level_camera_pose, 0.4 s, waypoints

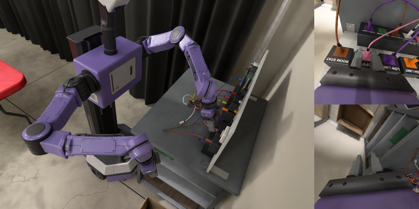R 46 743 345, 29 96 6, -20 0 98, 27. L 325 695 549, 36 90 -23, 53 1 85, 27. Base. Camera 1674, 6 72 69, 100 -8 0
R512686336529596506480500598027 L581674387536590477553501585027 B500500500

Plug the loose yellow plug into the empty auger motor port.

L578670390536591478552500586027
